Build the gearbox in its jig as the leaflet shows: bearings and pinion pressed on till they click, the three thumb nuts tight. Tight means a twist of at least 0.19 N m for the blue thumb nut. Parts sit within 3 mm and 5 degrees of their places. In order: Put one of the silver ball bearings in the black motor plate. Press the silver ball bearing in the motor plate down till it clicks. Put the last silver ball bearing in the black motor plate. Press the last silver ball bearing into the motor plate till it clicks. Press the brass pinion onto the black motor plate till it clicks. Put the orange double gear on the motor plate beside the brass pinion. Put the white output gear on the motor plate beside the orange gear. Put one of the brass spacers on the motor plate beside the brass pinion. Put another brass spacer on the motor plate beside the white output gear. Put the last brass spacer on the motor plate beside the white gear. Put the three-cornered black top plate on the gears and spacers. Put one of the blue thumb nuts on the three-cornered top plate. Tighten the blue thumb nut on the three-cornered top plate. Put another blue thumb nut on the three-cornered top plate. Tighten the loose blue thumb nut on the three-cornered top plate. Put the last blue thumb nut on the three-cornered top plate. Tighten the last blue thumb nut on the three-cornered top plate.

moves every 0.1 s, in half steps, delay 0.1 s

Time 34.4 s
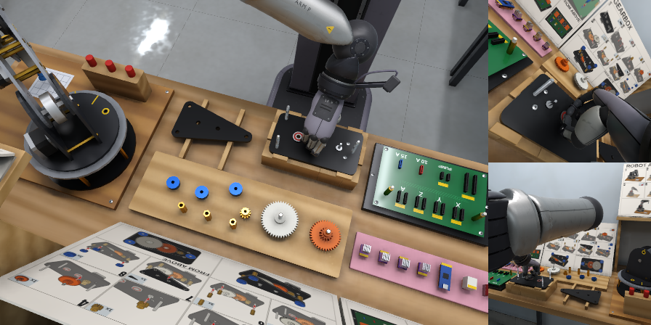C565 R535655331500600500453500412000t515533589i516545589m505536559r492534553e483580380

R502496501t500499500i499502501m499500500r500500499
R502486501t500493502i499507502m500500502r500500502
R502472501t499490502i498510502r500500503e494490504
R502460501i499509502m500500502e493486506
R501460503t500495500m500500502
R502466501t500498500i500502500
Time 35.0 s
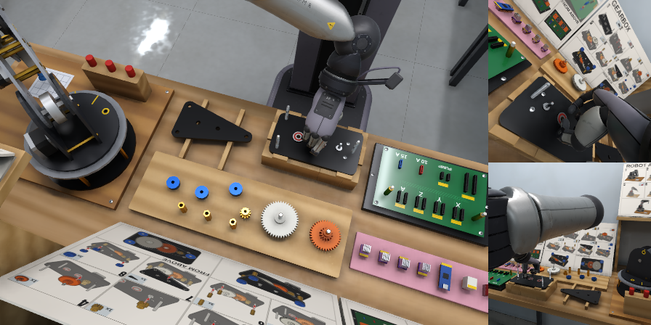C565 R535651331500600500453500412008t514524591i515555592m505536561r492534555e482578381

R502476501
hold
hold
hold
hold
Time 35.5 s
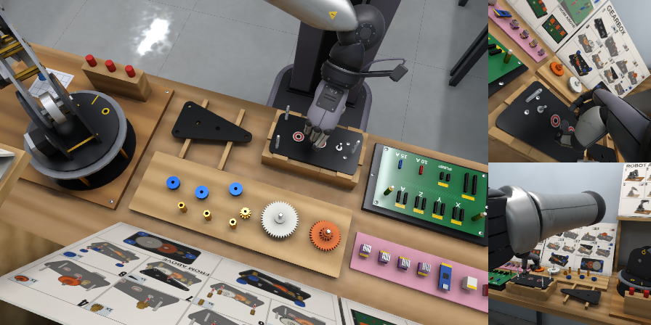C565 R535647331500600500453500412010t514523590i515556592m505536562r492534555e481576381

hold
Rt500497504i499504505m500500504
Rt500489511i500514512m499505519
Rt500478514i502525513m499524537
Rt501471509i505526507m499546537
Rt499478503i505518501m500544523
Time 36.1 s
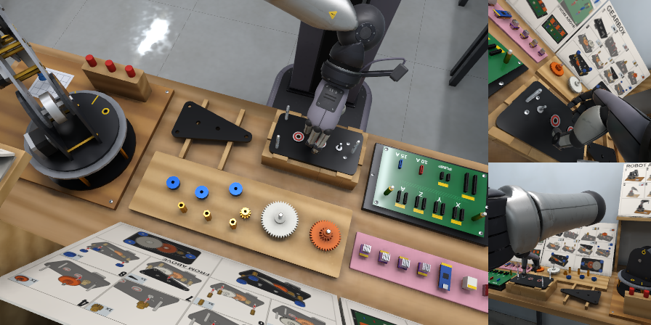C565 R535647331500600500453500412054t514502605i516581606m504557599r492534555e481576381

Ri504508499m502532506
Rt498495498m501515499
Rt499497499m501507499
hold
hold
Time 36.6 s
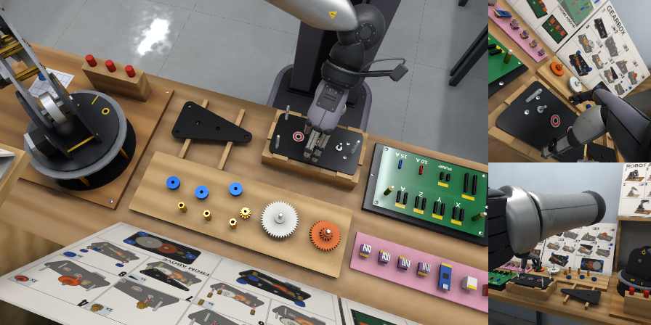C565 R535647331500600500453500412081t513489603i520589604m505590605r492534555e481576381

R500498500t500502500i500498500m500499500
R490498492500498500500t500514501i500489501m500490500
R480498481500496500500t500517501i500486500m500488500
R463500465500488500500t500515501i500487500m500488500
R447500450500476500500t500513500i500488500m500488500
R431500437500466500500t500512500i500487500m500488500
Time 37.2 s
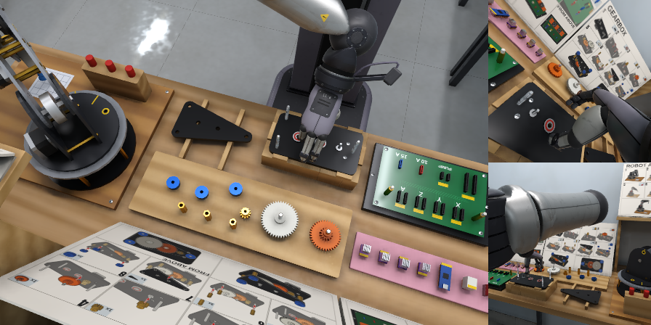C565 R531647326500600501458500409053t513508605i520572605m505575605r492534555e479576383

R420498428498458499500t500511500i500488500m500488500e461502536
R414498421498454499500t500510500i500489500m500488500e464502535
R412500420498452499500t500508500i500495500m500489500e471506529
R411502418497452501500t500502500i500496500m500495500
R412504420497452501500i500499500
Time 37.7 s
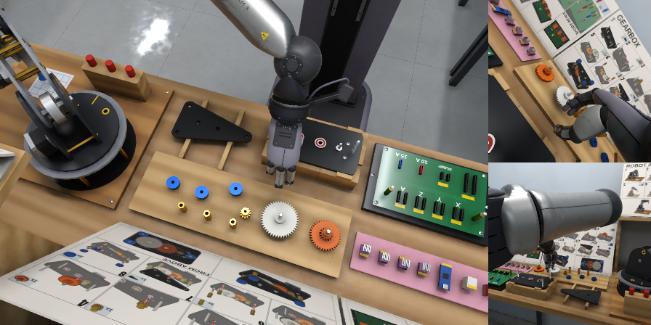C565 R514648311500600501487501401024t513521605i520558605m505558605r492534555e473576389

R419510425497456501500t500503499i500497499m500498499
R428514433497460501500t500502500i500499500m500498500
R447520450497470501500t500504500i500498500m500498500
R464520466497480501500t500508498i500496499m500496499r500500498
R480516481t500502500i500499500m500499500r500500501
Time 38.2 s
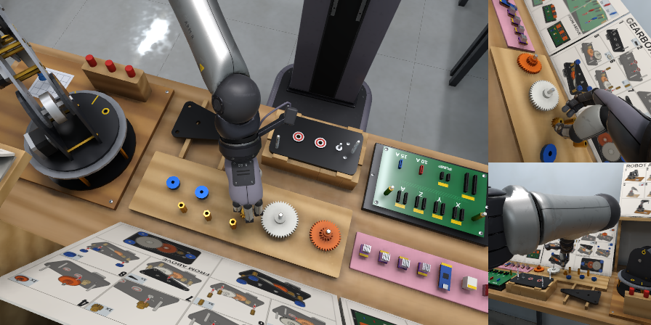C565 R501651299500600501512501401017t513525604i520554605m505556605r492534555e474579387

Rt500498500i500502500m500501500r500500501
Rt500495501i500503501m500502501
R502500501
hold
hold
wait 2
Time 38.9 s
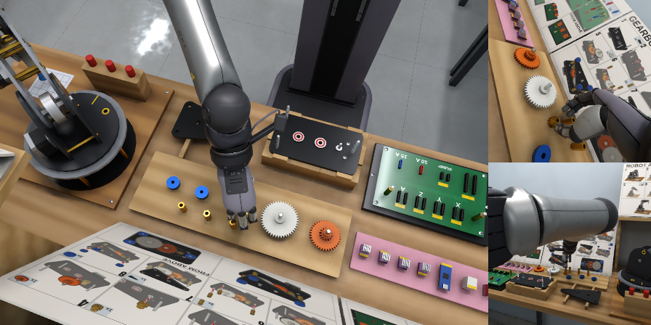C565 R500652298500600500514500401021t513523604i520556605m505557605r492534556e475581387

hold
R502506501
R501516503
R501524503
R501526503
R502522501e503518499
R502518501
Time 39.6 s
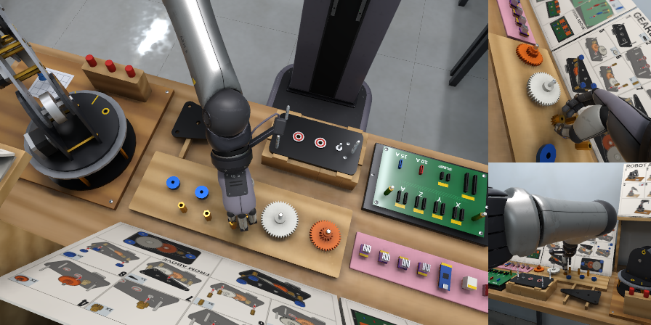C565 R500656298500600500514500401021t513522604i520556605m505557605r492534556e475583386

hold
hold
hold
Rt500504500i500496500m500496500
Rt500505500i500495500m500495500
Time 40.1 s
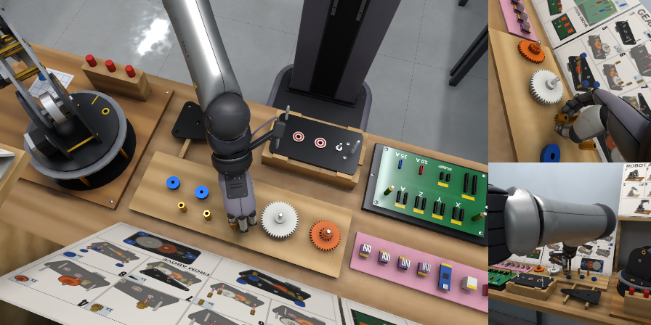C565 R500658298500600500514500401020t513523604i520555605m505556605r492534556e475584386

Ri500495500m500495500
Rt500504500i500494500m500495500
Rt500504500i500494500m500495500
Ri500496500m500499500
Rt500503499i499498499m500498499
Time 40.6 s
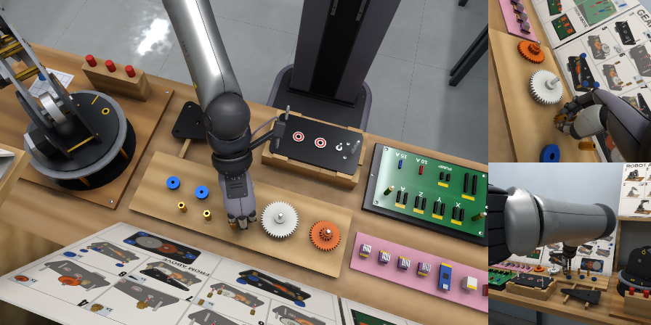C565 R500658298500600500514500401009t513527605i520548606m505550606r492534556e475584386

Rt500507497i499497498m500497498r500500498
R502498501t501508497
R504486502t501511497i499494498m500495498r500500497
R505472504t501511497m500494498
R513450510500504500500t501511497i499493498m499493498r500500498
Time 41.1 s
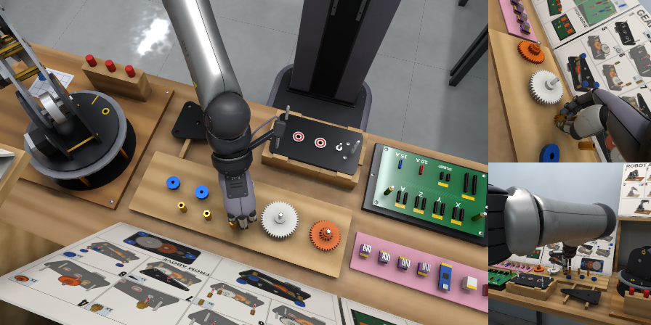C565 R500656298500600500514500401006t513530604i520548605m506549605r492534553e475583386

R527434518500510500500t501512496i499493498m499493497r500500498
R552426532500516500500t501513496i499492498m499493497r500500498
R573430548500520500500e489452517
R591444562500524500500r500500498
R603460569500526500500
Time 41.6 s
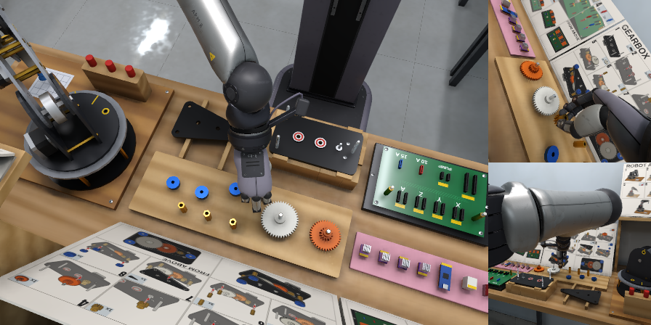C565 R509644305500600500504500400005t513530604i521547606m505549606r492534550e473574389

R612476575500526500500
R616488576500526500500t501513495i498494497m500492496r500501498
R616494576500526500500
R612498575500526500500e541498463
R600500567500524500500e541504463
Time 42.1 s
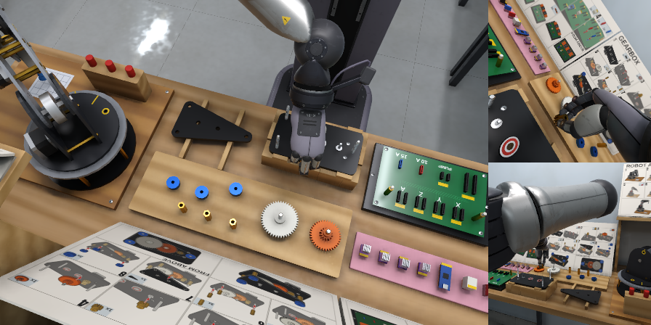C565 R531641319500600500486500401005t513530604i521547605m505549606r492535548e478570385

R587502558500520500500i498493497r500501499
R568506545500514500500
R552506532
R531506519500504500500
hold
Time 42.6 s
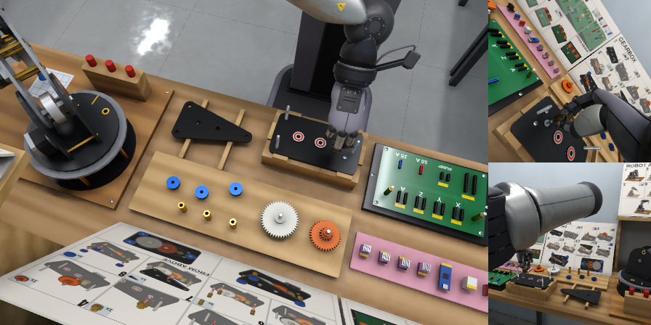C565 R544643328500600500477500403005t513530604i520547605m505549605r492536547e484571380

hold
R503500503
hold
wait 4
R502498501492500503500
R503498503482500508500
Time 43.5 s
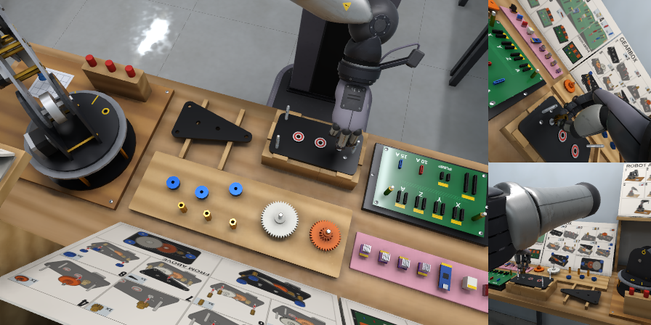C565 R545643328500600500477500403005t513530604i520547605m505549605r492536547e485571380

R505500504476500510500
R505504504
R505508504
R503512503
R502514501
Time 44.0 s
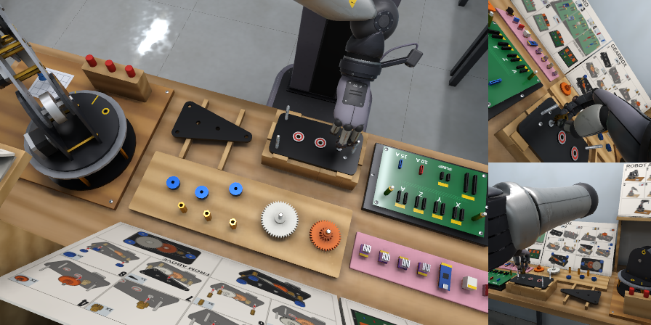C565 R545644329496599489477489403005t513530604i520547605m505548605r492536547e486572379

R502514501
R502514501
R502514501
R502514501
R502514501
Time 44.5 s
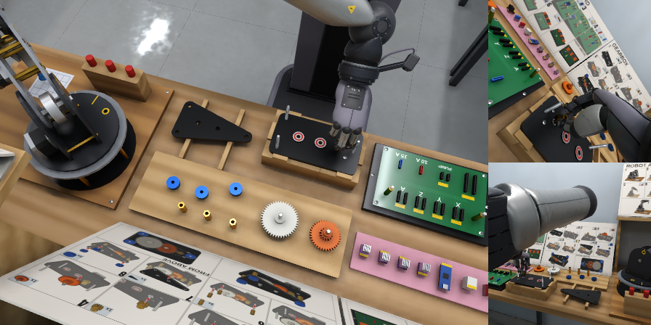C565 R545647329496599489477488403005t513530604i520547605m505549605r492536547e487573378

R502512501
hold
hold
hold
hold
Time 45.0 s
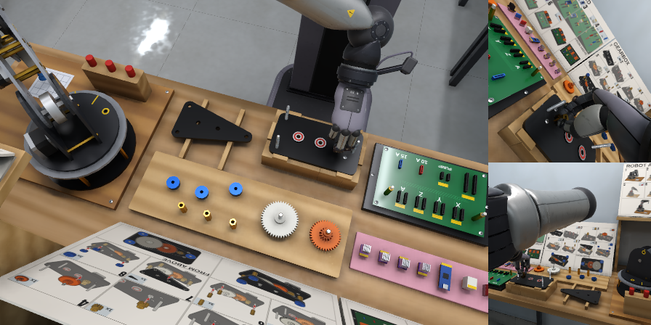C565 R545648329496599489477488403005t513530604i520547605m505549605r492536547e487574378

R502500501
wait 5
Rt500512496
hold
Rt500511496
Rt500506498i499497499m500496498
Rt500499500i500501500m500501500
Rt500498500i500502500m500502500
Rt500497500i500503500m500503500
Rt500496500i500503500m500504500
Rt500496500i500503500m500504500
Rm500504500
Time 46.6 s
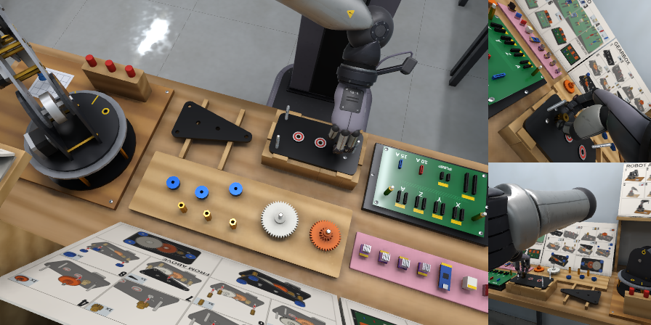C565 R545648329496599489477489403013t513526604i520552605m505552605r492536547e487574378

R503498499t500499500m500504501
R503490499m500504501
R502478501t500499500i500502500r500499503
R500466494500498500500t500491501i500511500m500509500r500499504
R497458481503498499500t500482501i500519500m500516500r500500505
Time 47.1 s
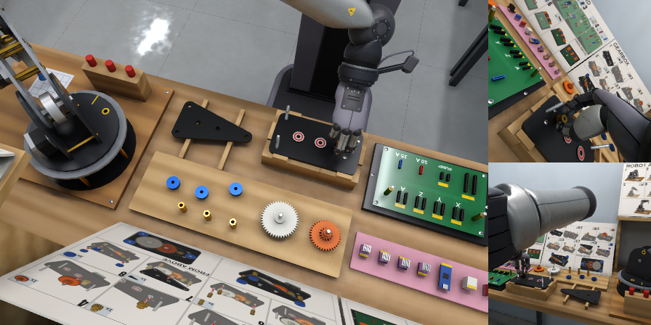C565 R545646328496599489477489403021t513523604i520556605m505558606r492535549e487573378

R491464455t500477501i500523500m500521500r500499505
R484476424505496498500t500482500r500499504
R476490395508496497500r500499503e509506493
R472498374508494497500e525516482
R470510364508494497500e537528474
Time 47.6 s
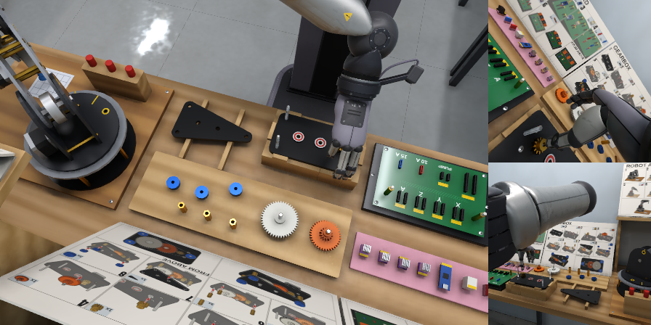C565 R542642314497600493479493402066t513500605i520579605m505578606r492534555e488571378

R469520361508494497500e551540467
R472536376508494497500
R478550398506496496500
R485556427503496497500
R491554455503498499500
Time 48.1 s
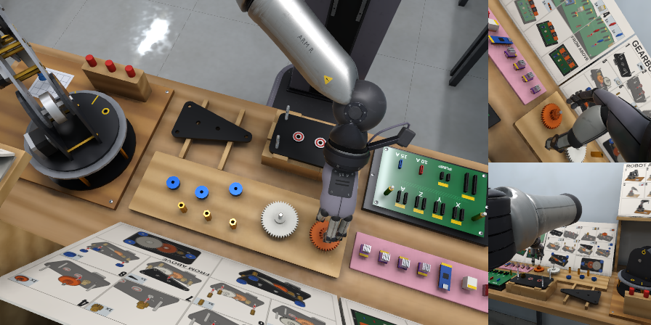C565 R537649291500600500482499402067t513499605i520579605m505579606r492534555e498580372

R496540479
R499524493
hold
hold
hold
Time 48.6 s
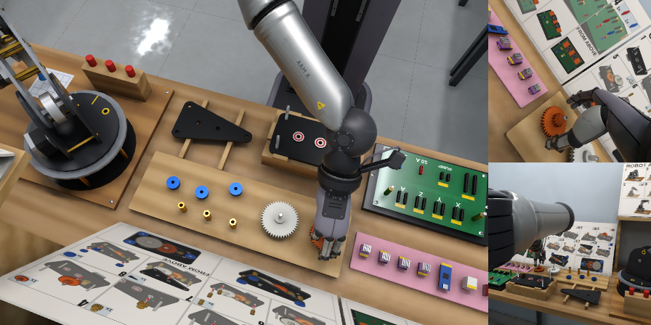C565 R536654288500600500483500401067t513499605i520579605m505579606r492534555e501584371

hold
hold
R502498501
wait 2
R502508501
R502516501
R499524502
R499526502
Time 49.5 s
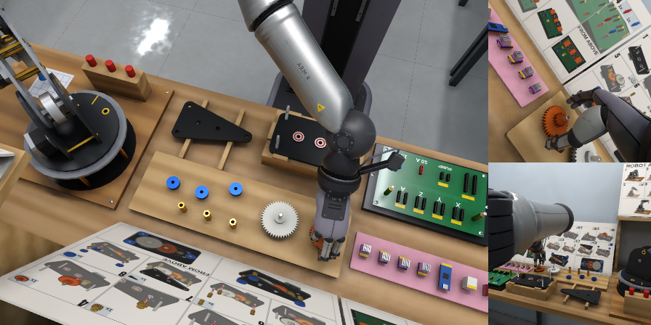C565 R536656288500600500483500401067t513499605i520579605m505579606r492534555e502585371

R499522502
R502518501
hold
hold
hold
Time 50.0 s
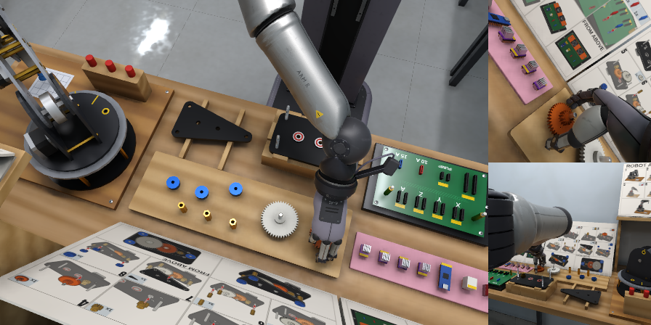C565 R536660288500600500483500401067t513499605i520579605m505579606r492534555e503587370

Rt500503500i499496500m500496500
Rt500511500i499488500m500489500
hold
Rt500501500i500500499m500500499
Rt500504500i500501500m500500499r500500499
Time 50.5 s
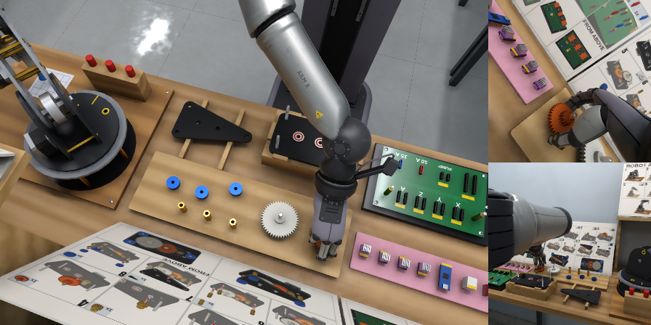C565 R536660288500600500483500401053t513505605i520571605m505571606r492534555e503587370

Rt500509500i500498500m500498499r500500497
R501496503t500510500i500496501m500495500
R501484503t500510499i500493500m500493499
R500466504r500500498e485486505
R501440513t500510499r500500498
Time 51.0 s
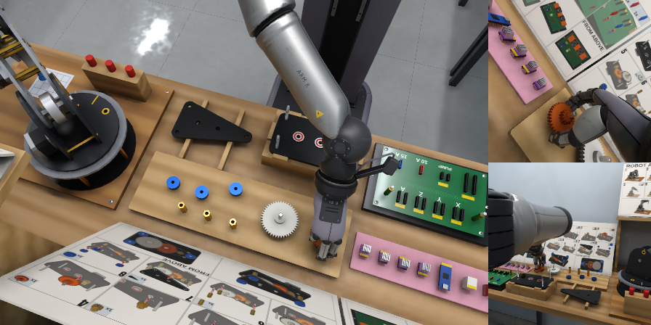C565 R536658288500600500483500401051t513507605i520571606m505571605r492534552e502586371

R501420529t501511499r500500498
R500410558r500500498
R500412589
R499428617r500501498e420434547
R499448634501500498500e416448556
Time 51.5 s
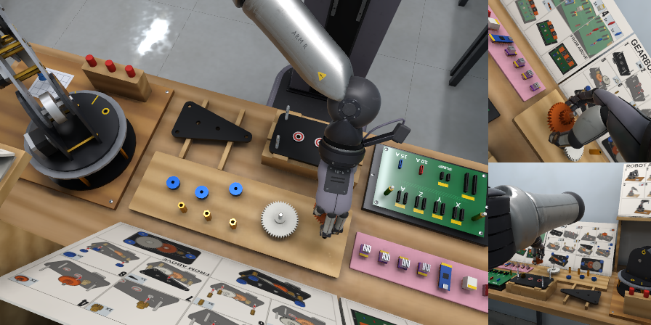C565 R536643299500600500483499401051t513507604i521571606m505570605r492534549e491574376

R499470643e422464557
R500488645e432474554
R501508633i499494500r500501499e444490546
R502526611
R500538578
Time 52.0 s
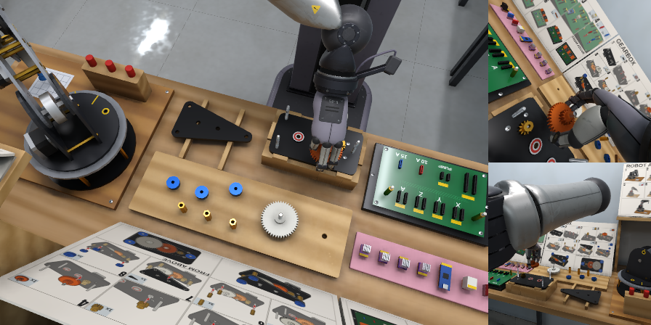C565 R535641325500600499483499401051t513507604i520571606m505570605r492536547e478569385

R502540548
R503530525
hold
hold
hold
